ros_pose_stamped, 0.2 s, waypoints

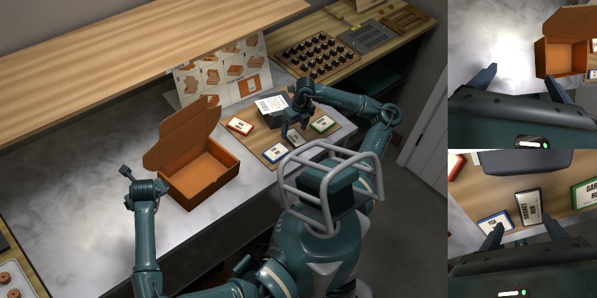R 360 -367 75, 0 1 -100, -29 -96 -1, 80. L 467 244 171, 38 -37 -85, -33 -91 25, 100. Base. Camera -200 783 1377, 40 -52 -75, -75 -66 7
right_pose: {position: {x: 0.3604, y: -0.3671, z: 0.0750}, orientation: {x: -0.989, y: 0.148, z: -0.001, w: 0.007}}
right_gripper: {position: 0.0802}
left_pose: {position: {x: 0.4675, y: 0.2444, z: 0.1711}, orientation: {x: 0.952, y: -0.139, z: 0.220, w: 0.161}}
left_gripper: {position: 0.1000}
base: {forward: 0.0000, left: 0.0000, turn_left: 0.000}

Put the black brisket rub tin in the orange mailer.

right_pose: {position: {x: 0.3550, y: -0.3815, z: 0.0720}, orientation: {x: -0.989, y: 0.148, z: 0.000, w: 0.003}}
left_pose: {position: {x: 0.4678, y: 0.2448, z: 0.1707}, orientation: {x: 0.952, y: -0.138, z: 0.221, w: 0.161}}
base: {forward: 0.0001, left: 0.0001, turn_left: 0.000}
